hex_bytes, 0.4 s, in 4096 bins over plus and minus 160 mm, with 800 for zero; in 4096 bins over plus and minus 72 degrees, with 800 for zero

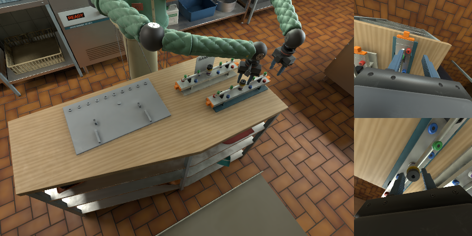R 415 821 799, 0 100 0, -98 0 22, 44. L 604 789 866, 0 100 0, 48 0 -88, 49. Base. Camera 938, 4 84 55, 100 -5 0

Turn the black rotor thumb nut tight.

7FC7FC8058027FC2FE9A78008008008008008008D3800800800
